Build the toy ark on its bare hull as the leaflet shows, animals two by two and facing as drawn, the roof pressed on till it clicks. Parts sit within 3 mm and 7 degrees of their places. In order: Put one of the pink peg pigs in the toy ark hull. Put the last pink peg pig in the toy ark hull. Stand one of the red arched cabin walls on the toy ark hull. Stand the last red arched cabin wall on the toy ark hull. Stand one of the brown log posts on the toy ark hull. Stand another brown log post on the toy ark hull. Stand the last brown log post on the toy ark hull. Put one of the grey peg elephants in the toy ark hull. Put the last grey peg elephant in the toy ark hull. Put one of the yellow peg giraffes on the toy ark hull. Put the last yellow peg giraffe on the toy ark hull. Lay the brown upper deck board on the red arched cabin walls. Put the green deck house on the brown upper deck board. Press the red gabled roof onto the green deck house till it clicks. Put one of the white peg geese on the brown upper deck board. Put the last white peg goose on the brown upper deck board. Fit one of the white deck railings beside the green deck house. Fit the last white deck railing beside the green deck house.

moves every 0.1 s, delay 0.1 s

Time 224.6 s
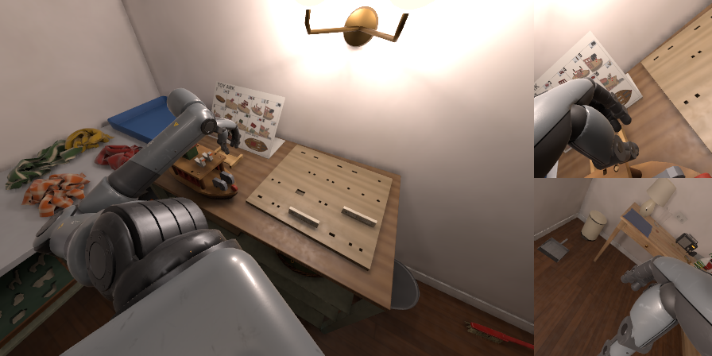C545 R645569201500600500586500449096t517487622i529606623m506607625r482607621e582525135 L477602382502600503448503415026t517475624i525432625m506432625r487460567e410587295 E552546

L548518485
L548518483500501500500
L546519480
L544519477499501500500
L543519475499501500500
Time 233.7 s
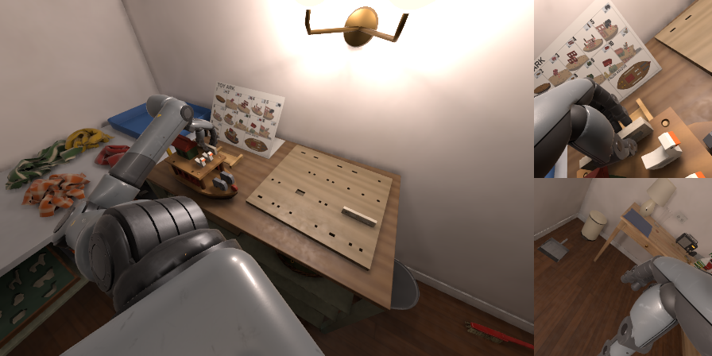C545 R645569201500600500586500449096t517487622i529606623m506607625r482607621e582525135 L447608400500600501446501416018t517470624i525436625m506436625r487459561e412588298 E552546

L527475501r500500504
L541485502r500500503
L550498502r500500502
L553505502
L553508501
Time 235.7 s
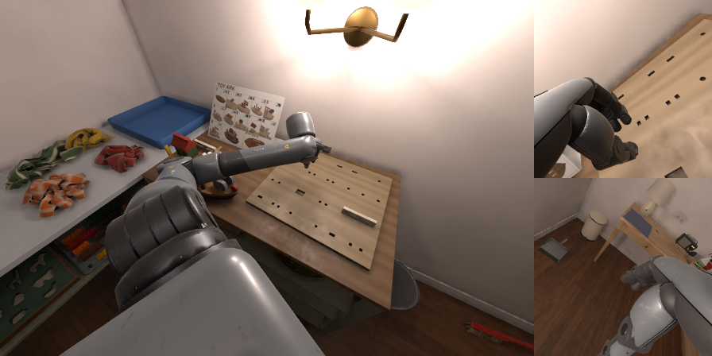C545 R645569201500600500586500449096t517487622i529606623m506607625r482607621e582525135 L549619380500600501445500416025t517474624i525432625m506432625r487460567e452591336 E552546

L541511467e533512503
L539511465
L538510464
L537510463499501500500
L536510462
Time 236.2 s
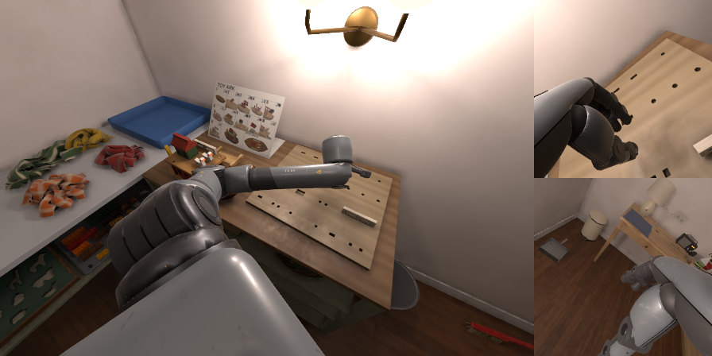C545 R645569201500600500586500449096t517487622i529606623m506607625r482607621e582525135 L569624364500600501445501416025t517474624i525432625m506432625r487460567e467596336 E552546

L536511461
L535512461e535508490
L531513464e531506490
L526513469
L519514477
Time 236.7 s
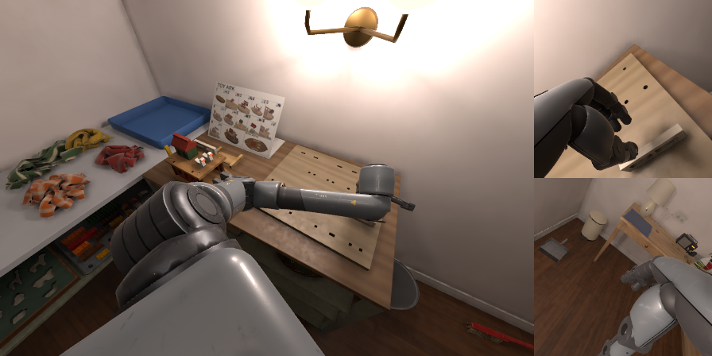C545 R645570201500600500586500449096t517487622i529606623m506607625r482607621e582526135 L590631342500600500445500417025t517474624i525432625m506432625r487460567e489603330 E552546

L512514485
L506509493
hold
hold
L499500500
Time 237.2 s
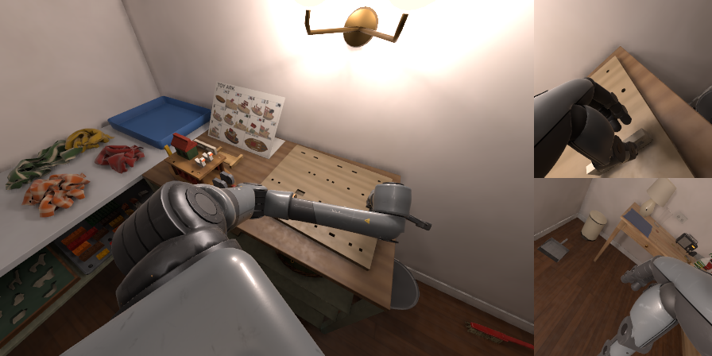C545 R645569201500600500586500449096t517487622i529606623m506607625r482607621e582526135 L595636336500600500445500416025t517474624i525432625m506432625r487460567e493604327 E552546

hold
hold
L499500499
hold
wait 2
L500507502
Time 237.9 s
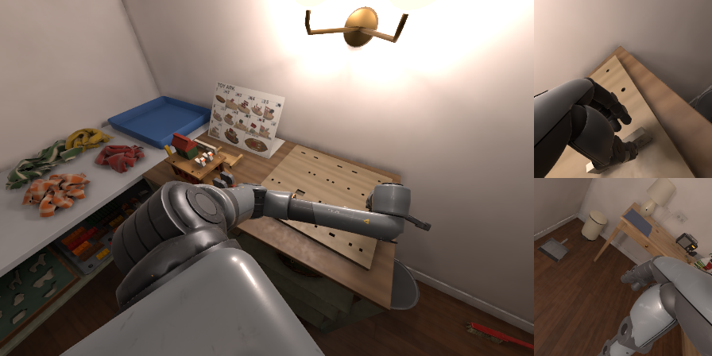C545 R645569201500600500586500449096t517487622i529606623m506607625r482607621e582526135 L595636336500600500445500417025t517474624i525432625m506432625r487460567e492604327 E552546

L499514503500499500500t500497500i500505500m500503500
L499515502t500495500i499507500m500506500
L500511501t500495500i499507499
L500507500t500495500i499508499m500506500
Lt500496500i499507500m500506500
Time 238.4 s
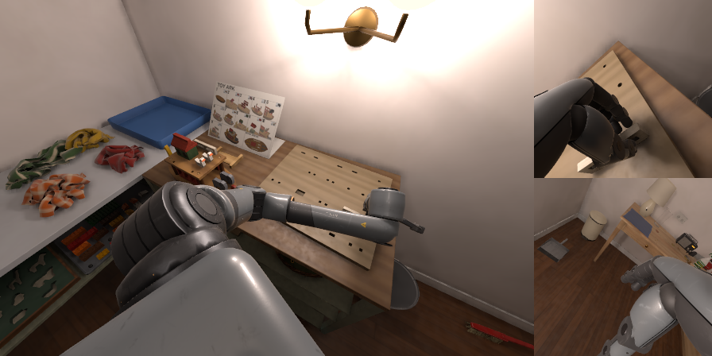C545 R645569201500600500586500449096t517487622i529606623m506607625r482607621e582526135 L595642337500600500446500416014t517469624i525439625m506438625r487460567e491606326 E552546

Lt500496500m500506500
Lt500501500i500499500m500506500
Lt500495499i500504499m500502499
Lt501488496i499507497m500504497r500500498
Lt502480493i499511496m500506495r500500497
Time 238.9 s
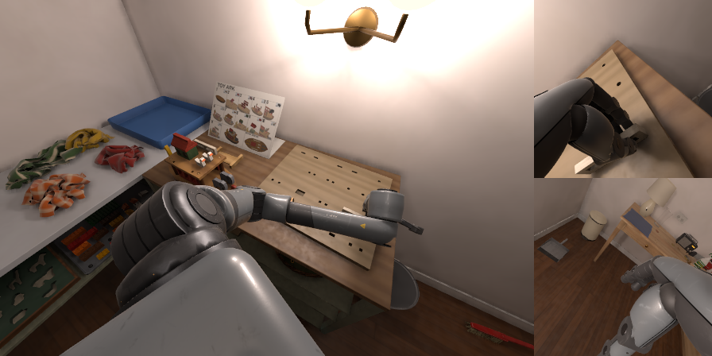C545 R645569201500600500586500449096t517487622i529606623m506607625r482607621e582526135 L595642337500600500446500416009t517468624i524443625m506443625r487460567e491606326 E552546

Lt502480493m500508496
L499498500i499511496r500500497
L499490501r500500497
L497481503r500500497
L489475509r500500497e492492510
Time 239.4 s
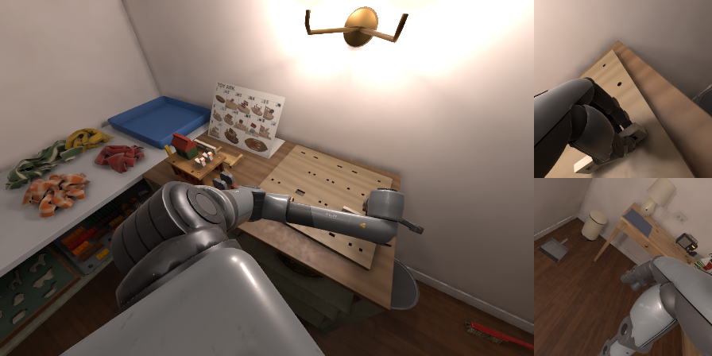C545 R645569201500600500586500449096t517487622i529606623m506607625r482607621e582525135 L594641337500600500446500416007t516466623i524443625m506443625r487460562e491605326 E552546

L479472516e483490514
L470473524t503482494r500499497
L463476529
L460478531
L459480531r500499499
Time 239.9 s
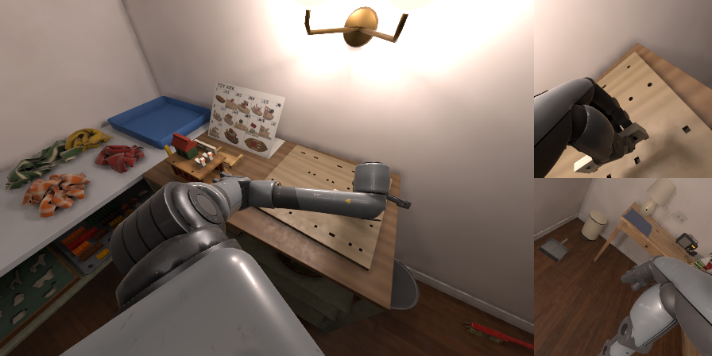C545 R645569201500600500586500449096t517487622i529606623m506607625r482607621e582526135 L579626348500600500446500416007t516466623i524443625m506443625r487459558e475600333 E552546

L458482530
L457482529499499501500e460485505
L456481528e460483503
L456481527
L455482526
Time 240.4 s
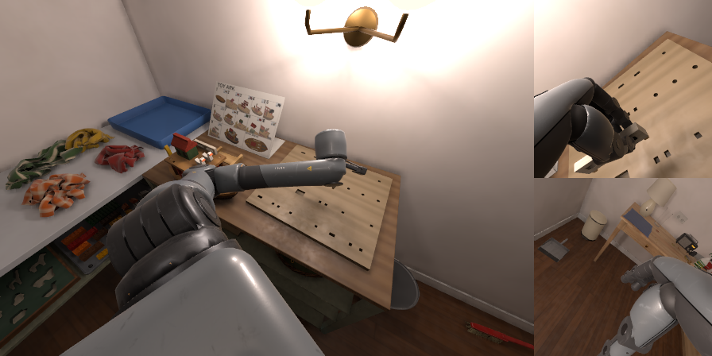C545 R645569201500600500586500449096t517487622i529606623m506607625r482607621e582526135 L558616363500600499446499416007t516466623i524443625m506443625r487458557e457594335 E552546

L454481524
L453481521
L452481520500499500500
L451481518
L451481515
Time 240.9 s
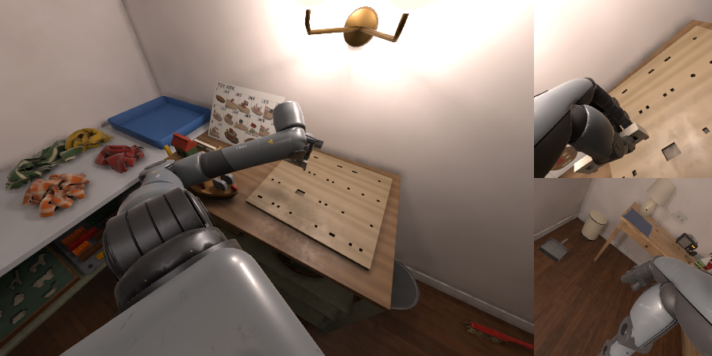C545 R645569201500600500586500449096t517487622i529606623m506607625r482607621e582526135 L530604376500600499446500416007t516466623i524443625m506443625r487458557e433587327 E552546

L450481512
L449481510
L449481508
L449481505
L448481502
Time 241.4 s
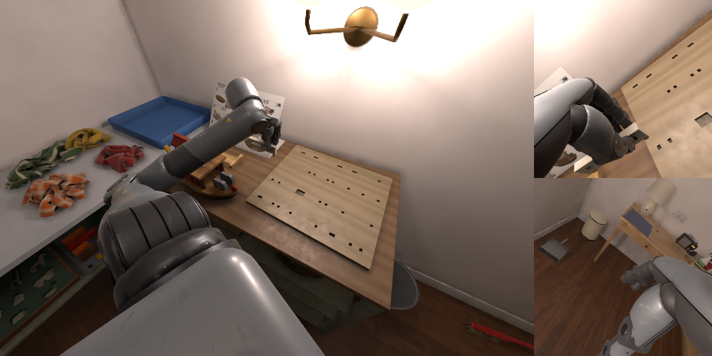C545 R645569201500600500586500449096t517487622i529606623m506607625r482607621e582526135 L502594382500600500446500416007t516466623i524443625m506443625r487458557e422589315 E552546

L448482501
L448482499
L448482496
L448483494
L448484494
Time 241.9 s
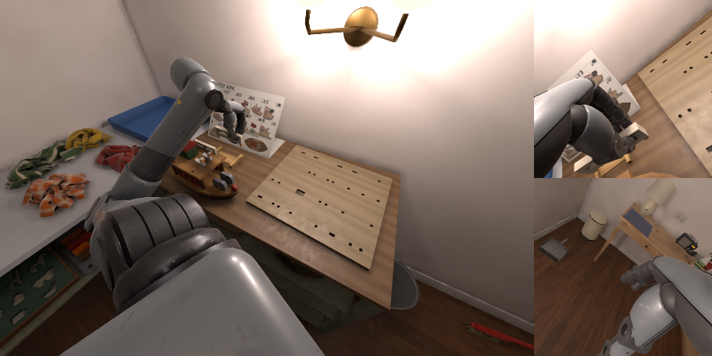C545 R645569201500600500586500449096t517487622i529606623m506607625r482607621e582526135 L473583381500600500446500416007t516466623i524443625m506443625r487458557e417592304 E552546

L448488492499499500500e489496482
L447493491e484492476
L446500490e487496475
L448509489e487496469
L459525491e492502466
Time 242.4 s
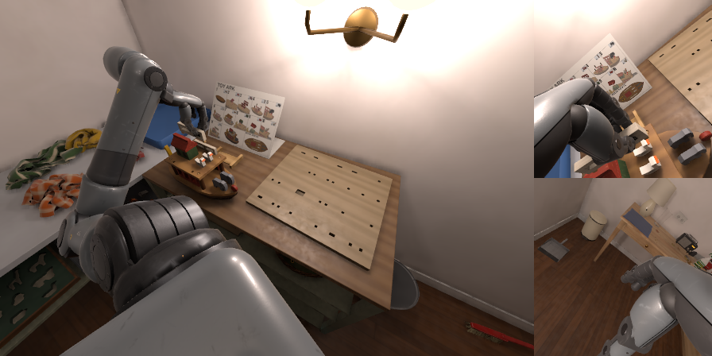C545 R645569201500600500586500449096t517487622i529606623m506607625r482607621e582525135 L445579376500600500446500416007t516466623i524443625m506443625r487458557e411590291 E552546

L471539493
L483544496
L492542498
L497534499500500501500
L499524500
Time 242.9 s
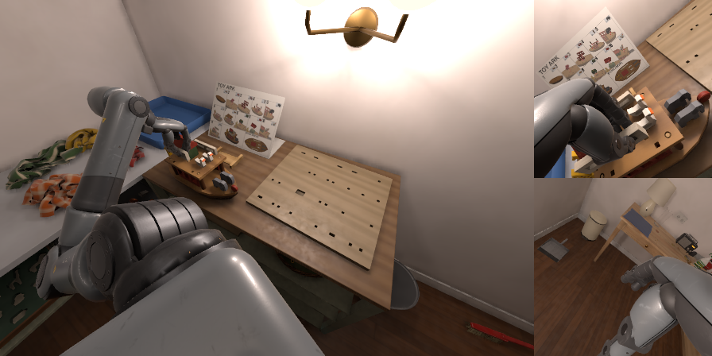C545 R645569201500600500586500449096t517487622i529606623m506607625r482607621e582526135 L433598373500600499446499416007t516466623i524443625m506443625r487458557e413597279 E552546

L500512500
hold
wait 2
L500500500
hold
L500502500
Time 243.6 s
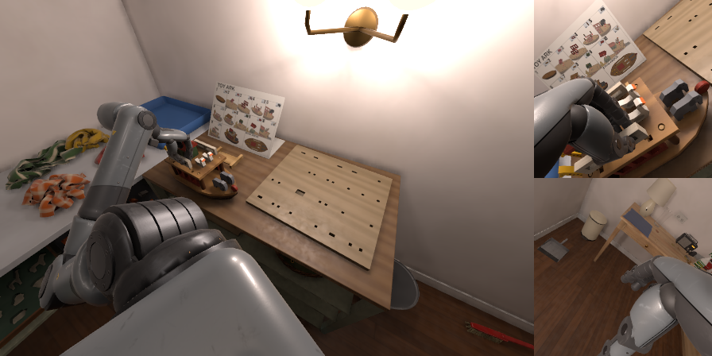C545 R645570201500600500586500449096t517487622i529606623m506607625r482607621e582526135 L433604373500600499446499416007t516466623i524443625m506443625r487458557e414599276 E552546

L500503500500499500500
L500504500501499500500
L501504501t504482494i499512495r500499499
L501504501
L500504500
